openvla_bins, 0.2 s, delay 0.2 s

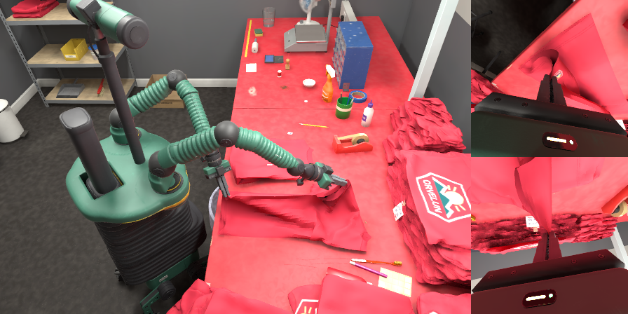R 452 106 1457, 84 26 47, -21 -66 72, 3. L -43 164 1549, 31 92 24, 85 -38 36, 4. Base. Camera 1275, -5 -73 -68

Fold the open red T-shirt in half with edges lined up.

132 130 156 127 124 129 7 127 129 139 134 106 117 3 128 128 128
